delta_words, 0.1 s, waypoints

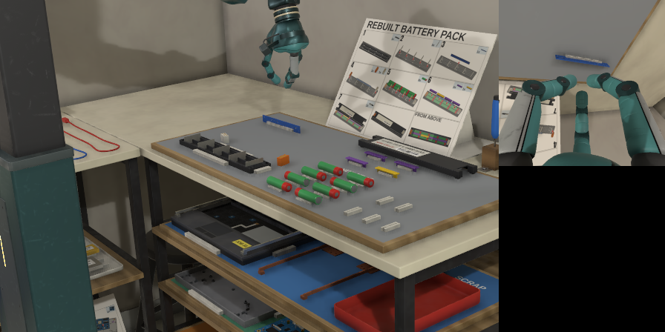R 58 438 1954, -10 94 33, -36 -34 87, 18, tips 0 -17 152, 15 8 153, -15 9 153. Base. Camera 594, -2 32 95, 100 6 0

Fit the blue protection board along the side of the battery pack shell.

R left 2 up 6 away 13 tipaway 1 ccw 32 tipright 4 open 1t500501500i500500500m501500500 B500500500
